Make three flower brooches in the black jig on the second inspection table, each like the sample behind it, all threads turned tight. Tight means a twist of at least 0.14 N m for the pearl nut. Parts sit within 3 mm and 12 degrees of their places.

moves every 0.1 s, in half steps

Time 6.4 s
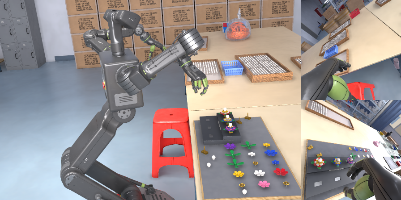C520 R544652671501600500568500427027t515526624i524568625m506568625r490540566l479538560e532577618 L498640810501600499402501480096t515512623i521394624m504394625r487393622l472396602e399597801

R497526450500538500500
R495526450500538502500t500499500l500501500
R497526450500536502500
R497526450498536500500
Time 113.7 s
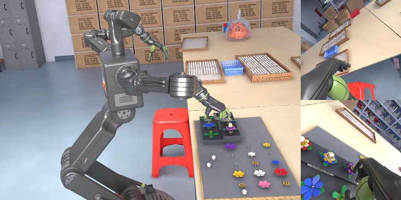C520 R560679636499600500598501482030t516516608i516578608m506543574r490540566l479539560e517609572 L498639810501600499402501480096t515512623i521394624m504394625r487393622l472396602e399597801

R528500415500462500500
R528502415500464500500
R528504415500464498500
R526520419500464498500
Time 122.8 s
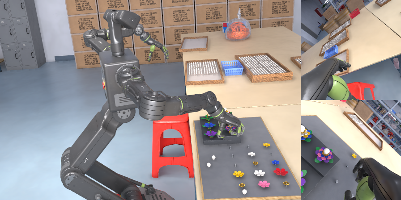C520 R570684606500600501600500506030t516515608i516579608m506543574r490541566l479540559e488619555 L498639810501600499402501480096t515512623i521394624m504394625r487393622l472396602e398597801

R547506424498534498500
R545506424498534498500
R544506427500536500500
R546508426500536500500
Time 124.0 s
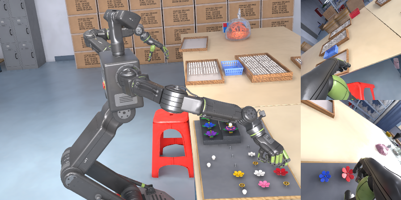C520 R600693556500600501574501433030t516515608i516579608m506543574r490541566l479540559e508618564 L498639810501600500402501480096t515512623i521394624m504394625r487393622l472396602e398597801

R526510456498520500500
R515504478498512500500
hold
hold
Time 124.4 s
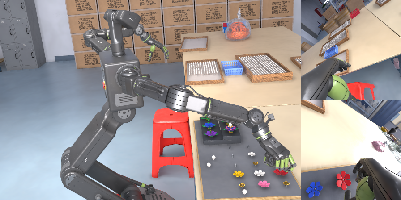C520 R603694552500600500569500427030t516515608i516579608m506543574r490541566l479540559e513620568 L498639810501600500402501480096t515512623i521394624m504394625r487393622l472396602e398597801

R498498500
hold
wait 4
R507506505
R513516508
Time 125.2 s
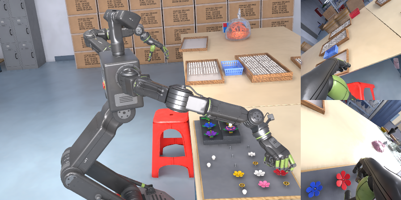C520 R603694552500600500569500427030t516515608i516579608m506543574r490541566l479540559e514620568 L498639810501600499402501480096t515512623i521394624m504394625r487393622l472396602e399597801

R513520508
R509520507
R505518503
R502514500
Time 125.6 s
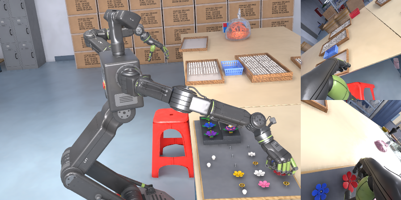C520 R605699554500600500569500427030t516515608i516579608m506543574r490541566l479540559e517622571 L498639810501600499402501480096t515512623i521394624m504394625r487393622l472396602e399597801

R500508500
hold
hold
Rt501503499i501495500
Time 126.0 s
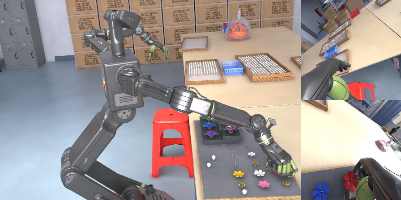C520 R605700554500600500569500427030t516515608i516578608m506543574r490541566l479540559e517623572 L498639810501600499402501480096t515512623i521394624m504394625r487393622l472396602e399597801

Rt501504499
hold
Rt500505500i500495500
Rt500501499i500498499
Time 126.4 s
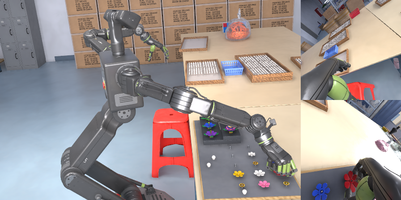C520 R605700554500600500569500427024t516519607i516573608m506543574r490541566l479540559e517623572 L498639810501600499402501480096t515512623i521394624m504394625r487393622l472396602e399597801

Rt500502499i500498499m500500498r500500498l500500498
Rm500500497r500500497
Ri500497499m500500497l500500497
Rm500500497r500500497
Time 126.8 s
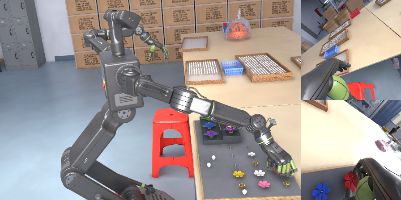C520 R605700554500600500569500427024t517519606i516574608m506543571r490541563l479540557e517623572 L498639810501600499402501480096t515512623i521394624m504394625r487393622l472396602e398597801

hold
hold
R500490500
R500482500
R500474500
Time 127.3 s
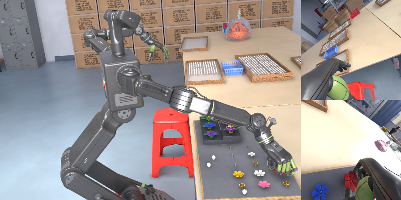C520 R606699553500600500569500427024t517519606i516573608m506543569r490541561l478540556e517622571 L498639810501600499402501480096t515512623i521394624m504394625r487393622l472396602e399597801

R497470507
R486472530500498500500e483480484
R476478556500494500500e475480481
R467480578500494500500e471486480
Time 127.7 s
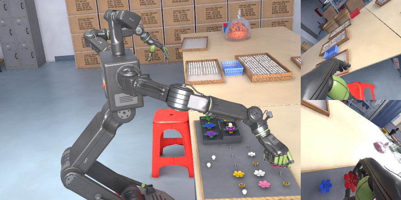C520 R603693560500600500570500429024t517519606i516573608m506543569r490541561l478540556e513618568 L498639810501600500402501480096t515512623i521394624m504394625r487393622l472396602e399597801

R461476591502494500500e475486483
R460474595502494500500
R460474595500494502500
R461476593500494502500
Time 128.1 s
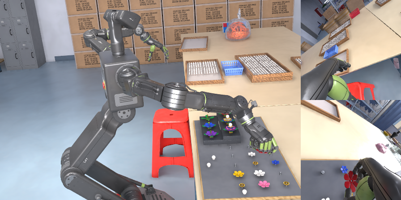C520 R594688580501600500573500432024t517519606i516573608m506543569r490541561l478540556e509616565 L498639810501600499402501480096t515512623i521394624m504394625r487393622l472396602e399597801

R462476595500494502500
R460476595500494502500
R462476595502492502500
R461476593502492500500e521482517
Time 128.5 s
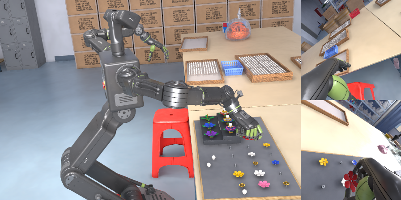C520 R585683600501600500577500436024t517519606i516573608m506543569r490541561l478540556e510615566 L498639810501600499402501480096t515512623i521394624m504394625r487393622l472396602e399597801

R460476595500494502500e527482520
R461476593500494502500e532488526
R461482593500494502500e540484535
R460488595500494502500e544488540
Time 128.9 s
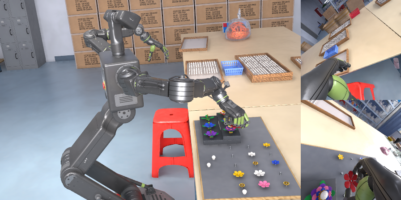C520 R576678621500600500579500439024t517519606i516573608m506543569r490541561l478540556e517611572 L498640810501600499402501480096t515512623i521394624m504394625r487393622l472396602e399597801

R460494595500494500500e547488546
R460500595500494500500
R460500595500492502500
R460500595502492502500
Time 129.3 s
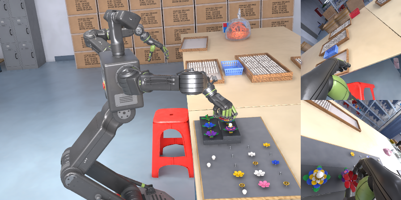C520 R567677642500600500582499443024t517519606i516573608m506543569r490541561l478540556e528609584 L498640810501600499402501480096t515512623i521394624m504394625r487393622l472396602e399597801

R460504595502494502500
R460506595500494500500
R459510593500494500500
R461516591500494500500
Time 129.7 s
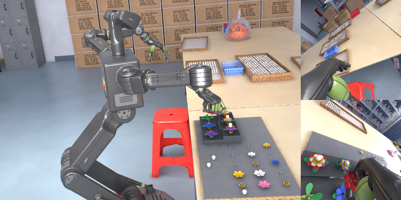C520 R558679663501600500585499447024t517519606i516573608m506543569r490541561l478540556e539610602 L498640810501600499402501480096t515512623i521394624m504394625r487393622l472396602e399597801

R464524584500494502500
R470522569502494502500
R477518548502496500500
R487510524
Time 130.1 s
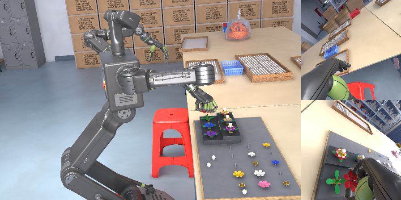C520 R551684679500600500587500450024t517519606i516573608m506543569r490541561l478540556e544614619 L498640810501600499402501480096t515512623i521394624m504394625r487393622l472396602e399597801

R497502507
hold
hold
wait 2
R499498496
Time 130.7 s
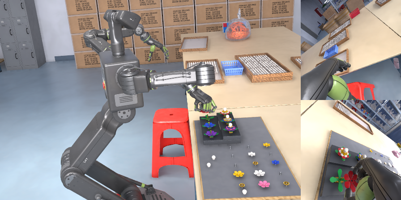C520 R551684680500600500587500451024t517519606i516573608m506543569r490541561l478540556e544615620 L498640810501600499402501480096t515512623i521394624m504394625r487393622l472396602e399597801

hold
hold
hold
R509506507
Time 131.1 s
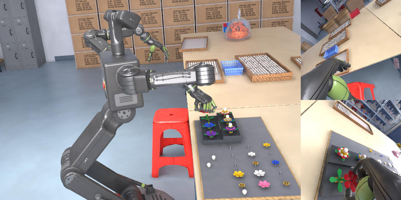C520 R551684680500600500587500451024t517519606i516573608m506543569r490541561l478540556e544615620 L498640810501600499402501480096t515512623i521394624m504394625r487393622l472396602e399597801

R519514517500498500500
R517518518
R510516511
R505510503
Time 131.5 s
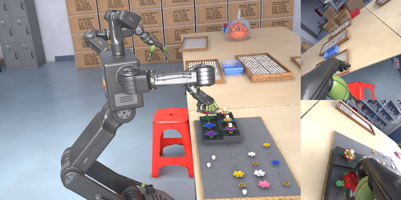C520 R554688683500600500587500451024t517519606i516573608m506543569r490541561l478540556e544617623 L498640810501600499402501480096t515512623i521394624m504394625r487393622l472396602e399597801

R500508500
R500508498
R500510498
R500516498
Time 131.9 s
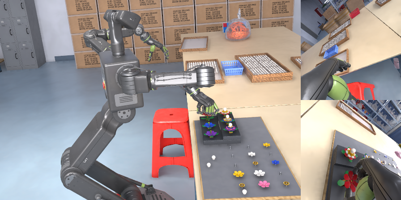C520 R554690683500600500587500452024t517519606i516573608m506543569r490541561l478540556e544618624 L498640810501600499402501480096t515512623i521394624m504394625r487393622l472396602e399597801

R500520498
R500514498
R500506498
Rt499501499i501497499m500501499l500501499
